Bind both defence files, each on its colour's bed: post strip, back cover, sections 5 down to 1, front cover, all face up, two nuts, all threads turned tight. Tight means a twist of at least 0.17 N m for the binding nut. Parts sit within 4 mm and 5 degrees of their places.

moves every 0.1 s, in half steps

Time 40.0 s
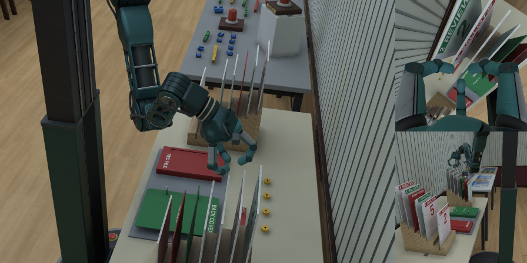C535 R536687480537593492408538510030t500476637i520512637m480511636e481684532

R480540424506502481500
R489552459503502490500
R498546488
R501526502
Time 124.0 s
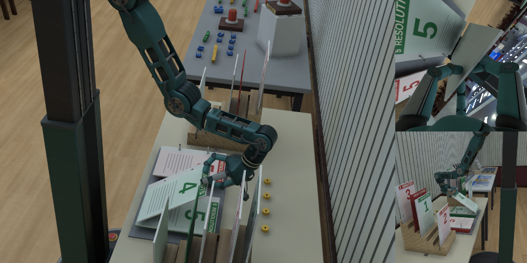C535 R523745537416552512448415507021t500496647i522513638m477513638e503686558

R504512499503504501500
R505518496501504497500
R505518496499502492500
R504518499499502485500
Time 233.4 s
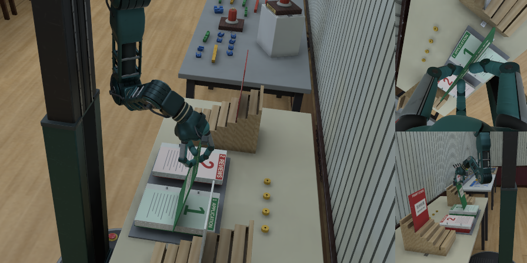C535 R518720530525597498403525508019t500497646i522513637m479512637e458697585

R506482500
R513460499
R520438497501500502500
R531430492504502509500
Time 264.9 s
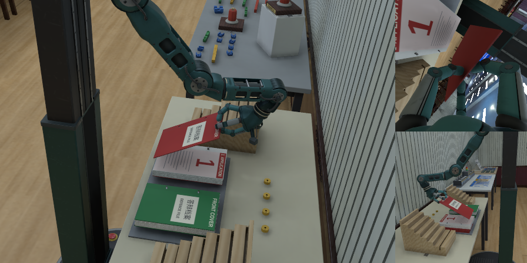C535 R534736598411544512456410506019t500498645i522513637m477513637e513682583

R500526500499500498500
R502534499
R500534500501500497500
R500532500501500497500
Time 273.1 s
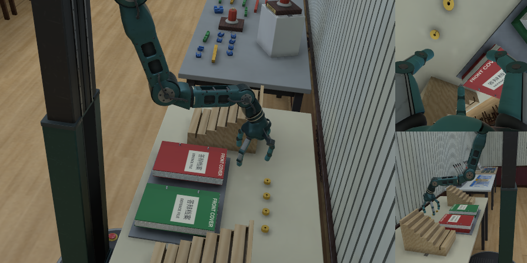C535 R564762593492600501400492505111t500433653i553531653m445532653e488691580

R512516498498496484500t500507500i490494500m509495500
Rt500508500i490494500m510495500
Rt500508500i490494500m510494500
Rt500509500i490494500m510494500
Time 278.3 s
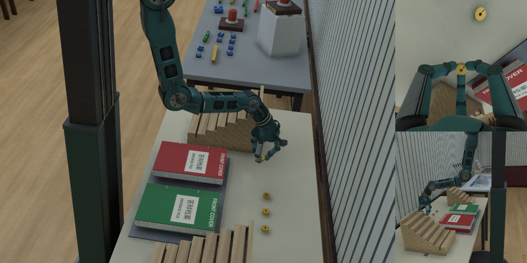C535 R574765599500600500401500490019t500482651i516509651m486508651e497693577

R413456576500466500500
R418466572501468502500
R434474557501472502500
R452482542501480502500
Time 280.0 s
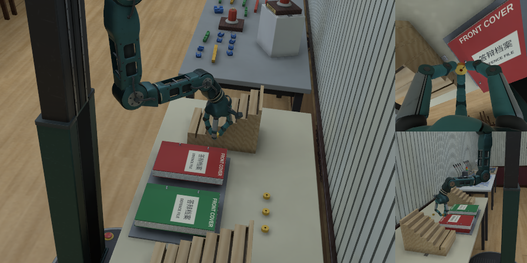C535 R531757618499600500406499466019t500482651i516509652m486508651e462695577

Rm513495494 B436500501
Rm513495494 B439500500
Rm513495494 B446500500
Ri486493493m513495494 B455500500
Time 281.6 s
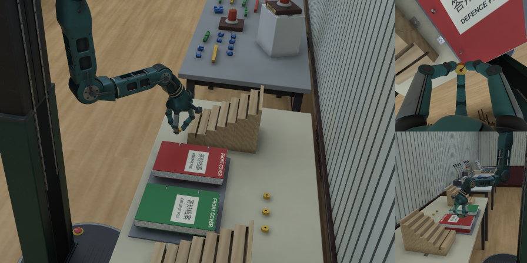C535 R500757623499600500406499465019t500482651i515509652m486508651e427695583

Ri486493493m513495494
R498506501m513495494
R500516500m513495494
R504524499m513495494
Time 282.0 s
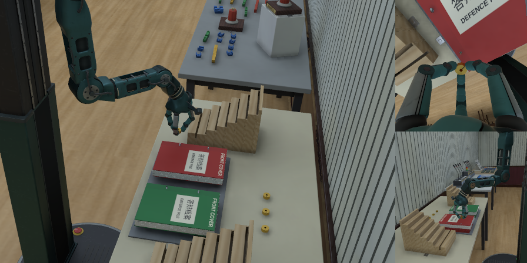C535 R499759623499600500406499465019t500482651i515509652m486508652e427695583

R506526498m513495494
R504520500m513495494
R503514501m513495494
R500508500i486493492m513495493
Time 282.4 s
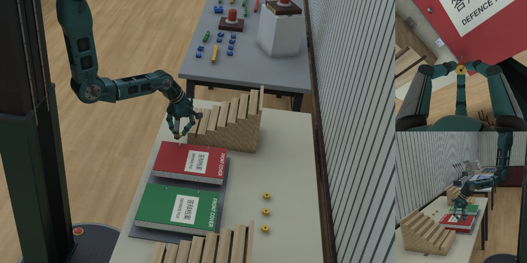C535 R500763623499600500406499465019t500482651i515509652m486508652e428694583

Ri486493492m513495493
Rm513495494
Ri486493493m513496494
Ri486493493m513496494
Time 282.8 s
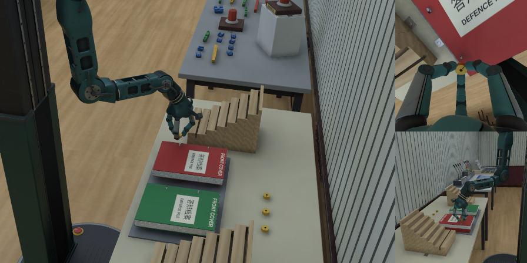C535 R500764623499600500406499465019t500482651i515509651m486508652e428695583

R503508497t500509497i486493493m513496494
R506520493i485493493m513496494
R510524492i485493493m513496494
R508522493i485493492m513496494
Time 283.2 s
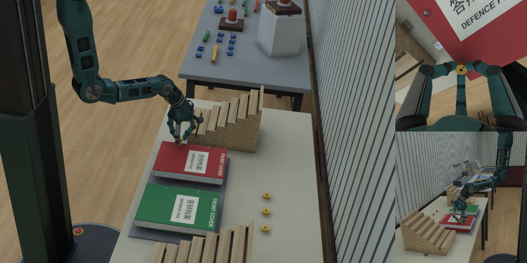C535 R502767622499600500406499465019t500482652i515509652m486508652e429694584

R505516496i485493492m513496494
R501512497i485493492m513496494
R500506500499506498500i485493492m513496494
R500504500499512498500i485493492m513496494
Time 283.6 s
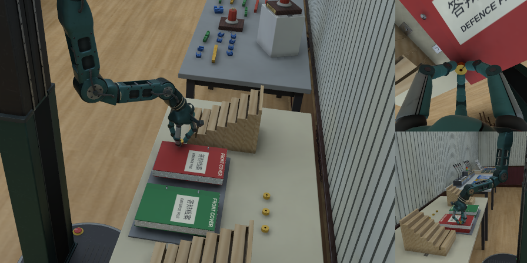C535 R502770621500600500405500468019t500481652i515509652m486508652e430694584

R500504500500520500500i485493492m513496494
R500502500501530502500i485493492m513496494
R500500500500550500500i485493492m513496494
R503500501500572500500t500509496i485493492m513496494
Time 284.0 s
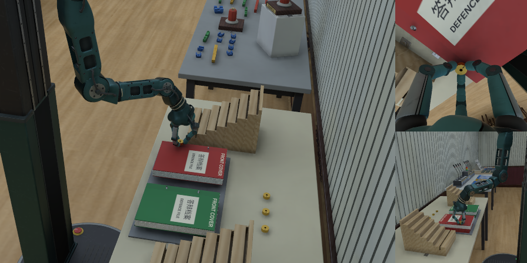C535 R502770621499600500400499496019t500481652i515509652m486508652e431694585

R503500501500590500500i485493492m513496494
R501500504500602500500i485493492m513496494
R501498504499606498500i485493492m514496494
R500498504500608500500i485493492m514496494
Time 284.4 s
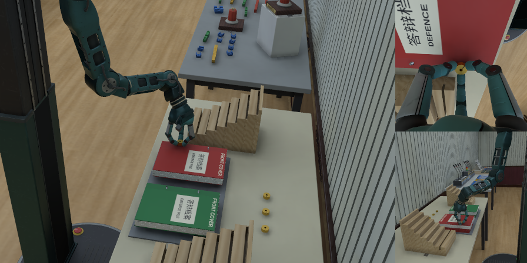C535 R502770621500600500423500563019t500481652i515509652m486508652e438693592

R499498503500608500500i485493492m513496494
R498500501501610502500i485493492m513496494
R500500500501608502500i485493492m513496494
R502500499501608502500i485493492m513496494
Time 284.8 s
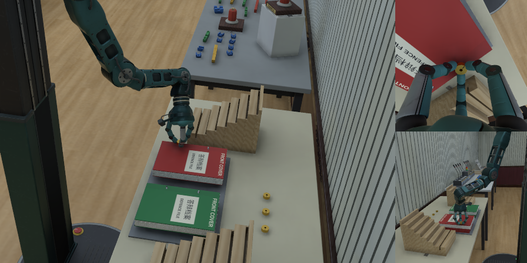C535 R502771621500600500490500600019t500481652i515509652m486508652e450688601

R502502499499608503500i485493492m513496494
R503502501499608503500i485493492m513496494
R503502501500608500500i485493492m513496494
R503502501500608500500i485493492m513496494
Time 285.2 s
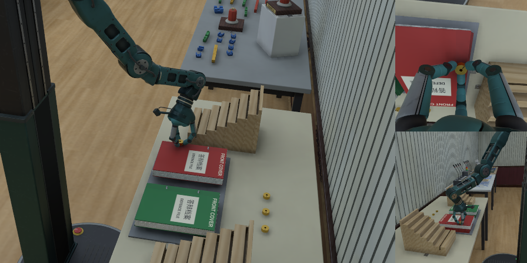C535 R502771621500600500563500577019t500481652i515509652m486508652e463682605

R501502502500608500500i486493492m513496494
R501502502502608499500i486493493m513496494
R503502501502608499500i485493492m513496494
R502502499502608499500i486493493m513496494
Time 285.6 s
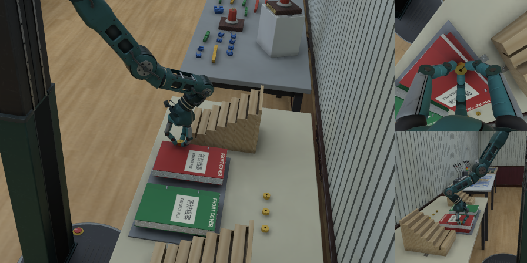C535 R502771621500600499599501510019t500481652i515509651m486508652e468680601

R502502499502608499500i486493493m513496494
R500502500500608500500i486493493m513496494
R500502500500608500500i486493493m513496494
R500502500501608497500m513496494
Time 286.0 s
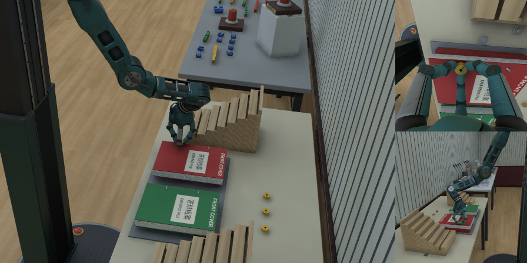C535 R502771621499600499578501437019t500481652i515509652m486508652e461686593

R500502500501608497500i485493492m514496494
R500502500499610498500i485493492m514496494
R502502499499608498500i486493493m513496494
R500502500499608498500i486493493m514496494
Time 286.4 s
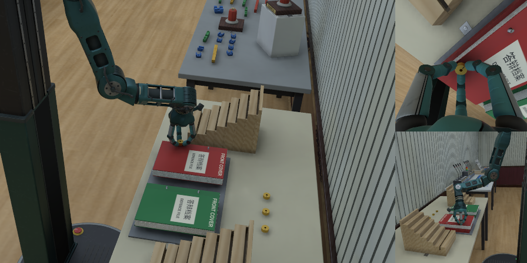C535 R502771621499600500510500401019t500481652i515509652m485508652e446692587

R500502500499608498500i485493492m514496493
R499504498499608498500i485493492m514496493
R499504498499602498500i486493493m514496494
R499502498499590498500i486493493m513496494
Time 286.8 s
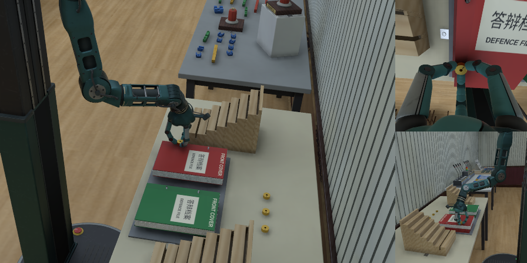C535 R502771621499600500440500420019t500482652i515509652m486508652e434694584

R500502500499582498500i486493493m513496494
R500502500499558498500i485493492m514496494
R500502500500528500500i485493492m514496494
Ri485493493m514496494
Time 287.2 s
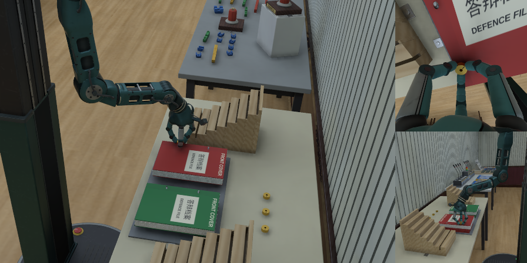C535 R502771621500600501416500445019t500482652i515509652m485508652e430694584

Ri486493493m514496494
Ri486494493m513496494
R500502500500494500500t500504498i493497497m506498497
R502502499500486500500t500499500i499500500m500500501
R502498499498470501500i501500500m499501500
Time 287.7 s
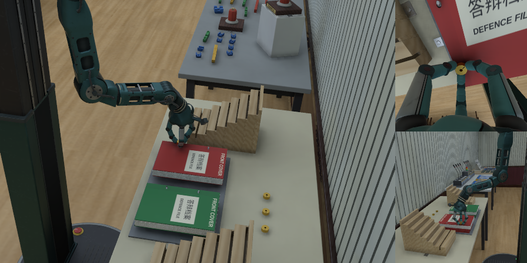C535 R502771621500600500420500440021t500481652i516509652m484509653e431694584

R502496499498450501500t500498500i501501500m499501500
R502496499500428500500t500498500i502501500m499501499
R502496499502410499500t500497500i503502500m498501500
R501498502502398499500t500496500i504502500m495503500
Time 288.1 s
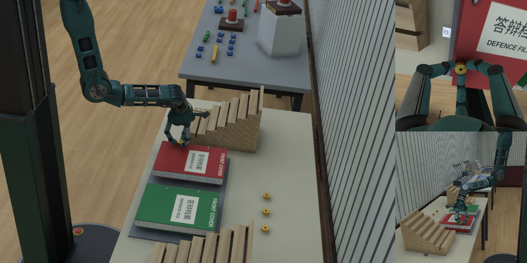C535 R502770621500600500464500407026t500478652i518511652m483510652e434694585

R503498501500388500500
R503500501500382500500
R502500499500378500500
R502500499501378502500
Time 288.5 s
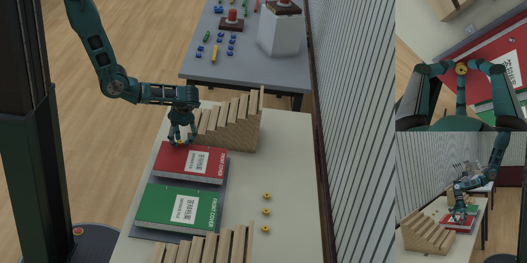C535 R502770621501600500546500411033t500475652i521512652m478512652e448691588

R502500499501376502500
R500500500498376501500i501500500
R500500500498378501500
R501498502500378500500
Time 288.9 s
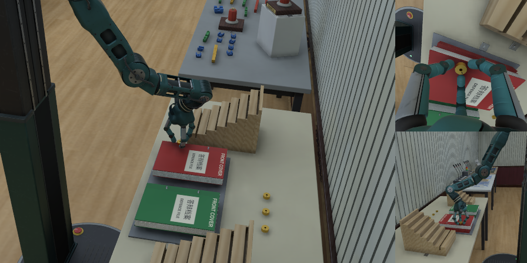C535 R502770621500600500598500480033t500475652i521512652m478513652e463684595

R501498502500378500500
R498500501500378500500
R498500501498378501500
R498500501498378501500
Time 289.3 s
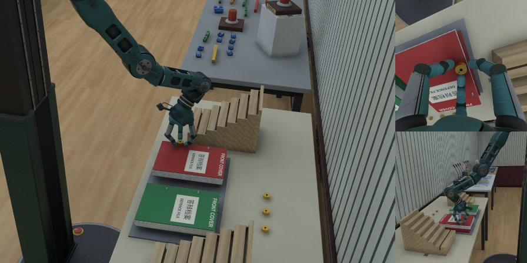C535 R502770621500600500577500563033t500475652i522512652m478513652e466681603

R501498502500378500500
R500500500500378500500
R497500499500378500500
R497500499499378498500
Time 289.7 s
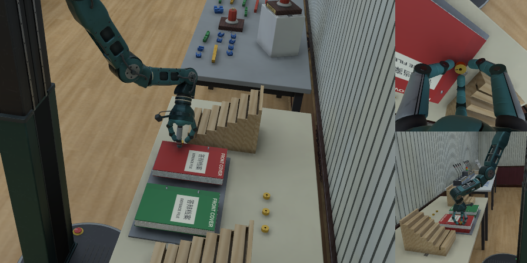C535 R502770621499600500500500600033t500475652i522512652m478513652e456686603

R499500498499378498500
R499500498500378500500
R497500499500378500500
R497500499502380499500
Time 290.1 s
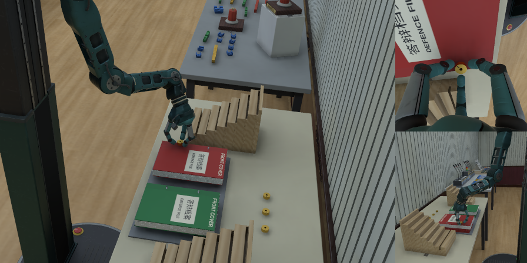C535 R502770621499600500422500563033t500475652i522512652m478513652e442692595

R499500498502384499500
R500502500502390499500
R500502500502402499500
R500502500502414499500
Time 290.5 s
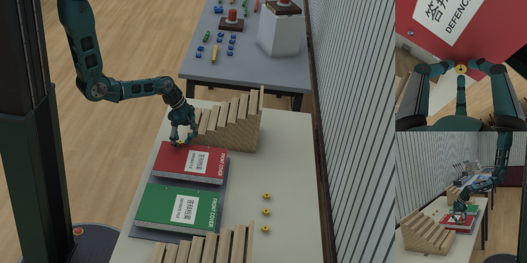C535 R502770621499600500400499492033t500475652i522512652m478513652e432694586

R502502499502424499500
R501502497501450497500
hold
R500500500500496500500
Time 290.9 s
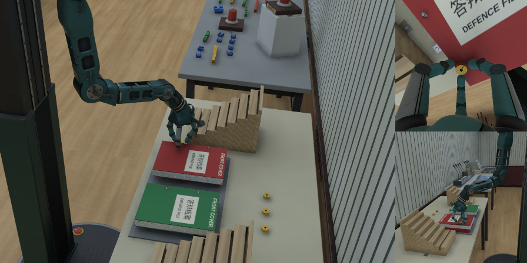C535 R502770621500600500407500464033t500475652i522512652m478513652e430694584

R500500500
hold
Rt500502500i499499500m502499500
R500500500500508500500t500504500i496498500m504497500
R500500500500516500500t500504500
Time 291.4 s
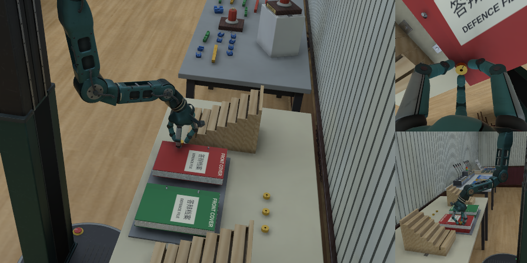C535 R502770621500600500406500465030t500477652i521512652m480512653e430694584

R498500501500536500500t500504500i496498500m504498500
R498500501498556501500i497499499m503498499
R500500500498576501500t500509497i489494495m511493495
R502500499500590500500t500515493i482489490m519489489
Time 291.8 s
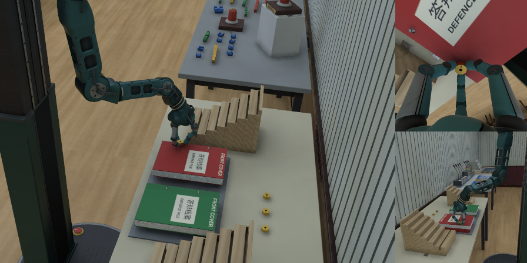C535 R502770621499600500400499502021t500481652i516509651m484509652e432694586

R501500502500602500500t500511494i487493493m514492492
R501500502500612500500t500510495i490494494m512493493
R502500499500620500500t500509496i491495495m511494494
R502500499498622501500t500510496i489494495m512493494
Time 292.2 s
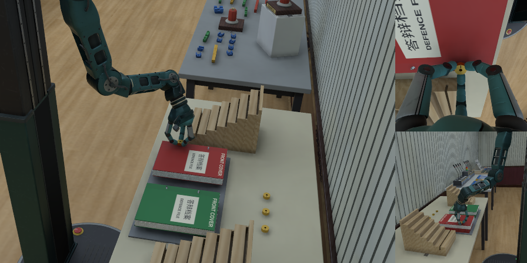C535 R502771621500600501431499572019t500481652i515509651m485509651e441692594

R500500500498622501500t500511495i488493494m513492493
R500500500498622501500i487492493m514492492
R500498500501624502500i488493494m513492493
R500498500501624502500i489493494
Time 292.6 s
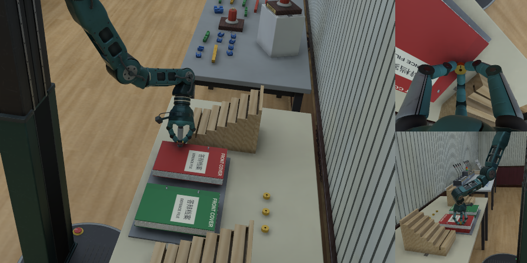C535 R502771621500600500513500599018t500481652i515508651m485509651e456686603

R501500497501622502500m512492493
R501498497498620501500
R500498500498622501500t500510495i489493494
R500500500500622500500i490493494
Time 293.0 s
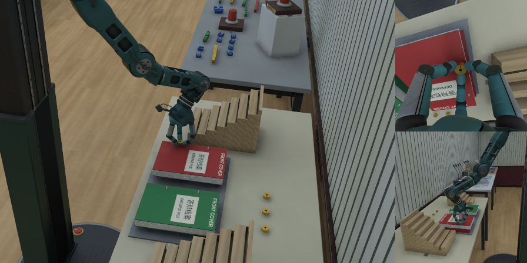C535 R502771621500600500585500553019t500481652i515508651m485509651e467680604

R499498498502622499500m512492493
R499498498502622499500t500511495i489493494m512492493
R500500500501622502500i489493494m513492493
R500500500501622502500t500512495i488492494m513491493
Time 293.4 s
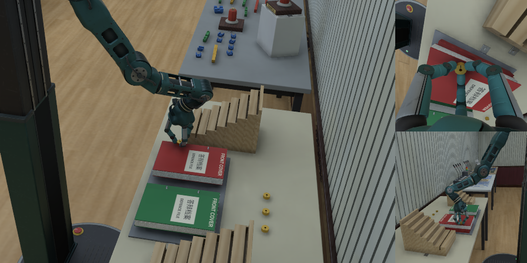C535 R502771621500600500595500468019t500481652i515508651m485509651e463684595

R500500500500622500500i488492494m513491493
R500500500499622498500i489492494m513491493
R500500500499622498500t500511495i489493494m512491493
R500500500502622499500t500510495i491493494m511492493
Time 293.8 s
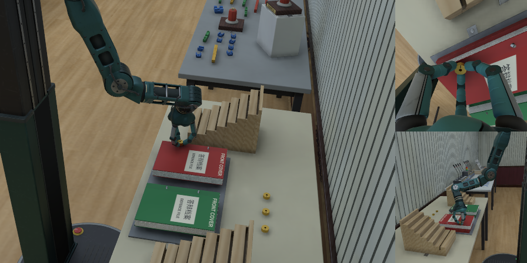C535 R502771621500600499535499406018t500481652i514508651m485509651e449691588

R500500500502622499500t500510496i491494495m510492494
R501500502500616500500i492494495m510492494
R501500502499608498500i491494495m510492494
R501500502499596498500i491494495m510492494
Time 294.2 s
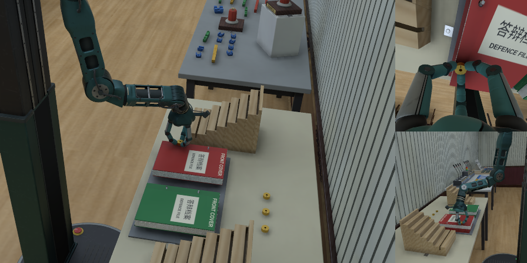C535 R502771621499600500454499411019t500481652i515509651m485509651e435694585

R500500500499586498500t500509496i491494496m510492495
R501500502500574500500i492494496m509492495
R501500502502544499500t500508496i492494496m509492495
Rt500505498i496496498m505495497
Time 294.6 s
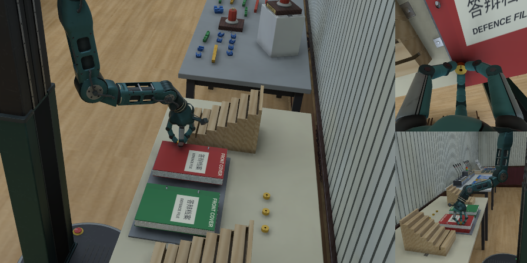C535 R502771621499600500417500444019t500482652i515509651m485509652e431694584

Rt500506497i495495497m506494496
Rt500507497i494495497m507493496
Rt500505498i495496497m505495497
R502498499500492500500t500501499i498499499m502498499
R502498499500480500500t500499500i501500500m499500500
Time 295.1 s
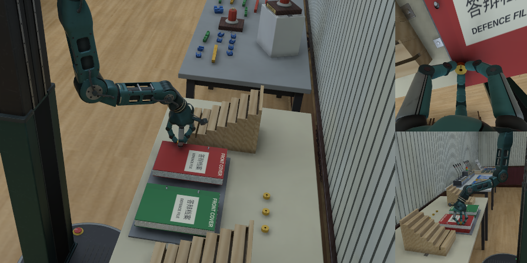C535 R502771621500600500418500443020t500481652i515509651m484509652e431694584

R500498500500460500500t500499500i501501500m499501500
R500498500500440500500t500498500i502501500m498501500
R500498500500420500500t500497500i502501500m498501500
R502500499500404500500t500496500i503502500m497502500
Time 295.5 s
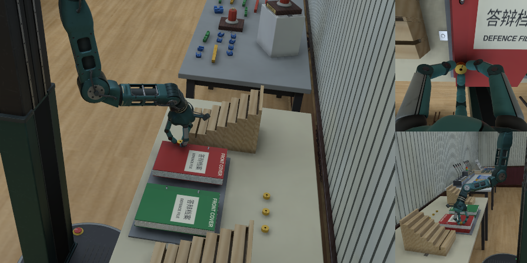C535 R502770621500600500447500415025t500479652i518510652m482510652e433694584

R502500499500392500500t500498500i502501500
R503500501500384500500t500498500i502501500m497502500
R503500501500378500500i502501500
R500500500501378502500i502501501
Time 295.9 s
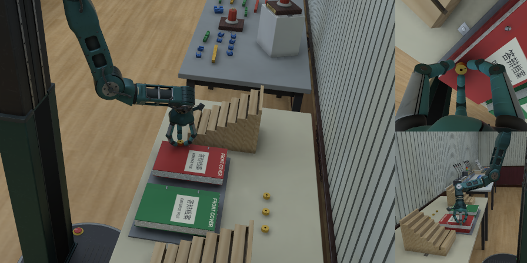C535 R502770621500600500526500403031t500476652i520512652m479512652e447692587

R499500498501378502500
R500500500500376500500
R500500500498376501500
R500500500498378501500
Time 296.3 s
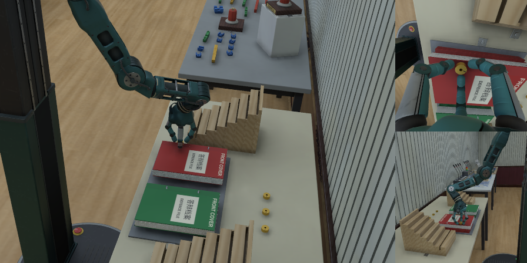C535 R502770621500600500591500459033t500475652i522512653m479512652e462685594

R500498500498378501500
R500498500500378500500
R499500503500378500500
R499500503500378500500
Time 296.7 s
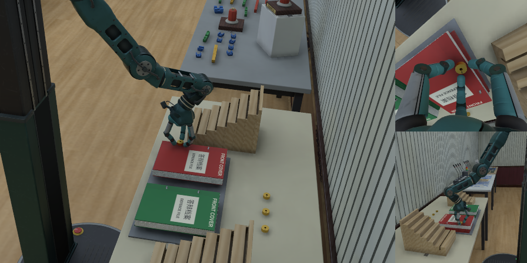C535 R502770621500600501589500545033t500475652i522512653m479512652e467681602

R498500501500378500500
R500500500500378500500
R498500501499378498500
R498500501499378498500
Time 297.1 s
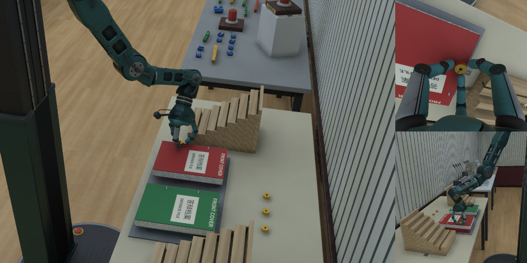C535 R503770622500600501521499598033t500475652i522512653m479512652e457685604

R497500499499378498500
R499500498500378500500
R499500498500378500500
R499500498499380498500
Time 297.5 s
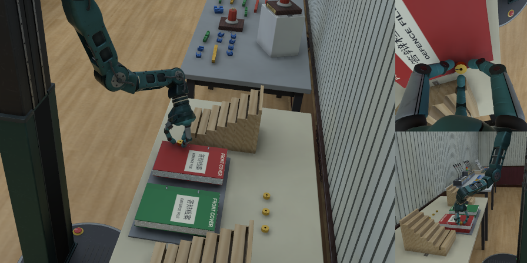C535 R502770621499600500438499578033t500475652i522512653m479512652e443691596

R497500499501382497500
R497500499502386499500
R499502498502396499500
R501502497502408499500
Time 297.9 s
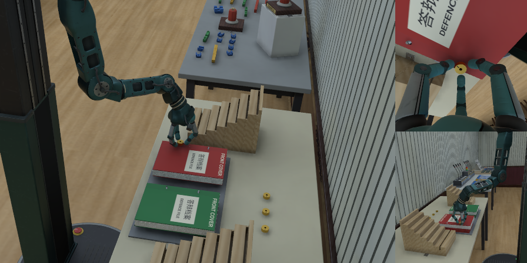C535 R502770621499600500400499508033t500475652i522512653m479512652e433694587

R500502500500418500500
R502502499499436498500
R502502499501466497500
hold
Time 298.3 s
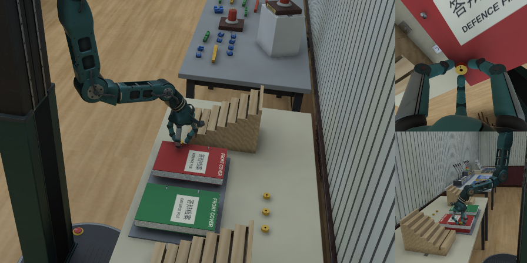C535 R502771621500600500407500464033t500475652i522512653m479512652e431694584

hold
R499500498500508500500t500501501i498499500m501499501
R500500500498518501500t500504501i495497500m503498501
R500500500499538503500t500504500m504498500
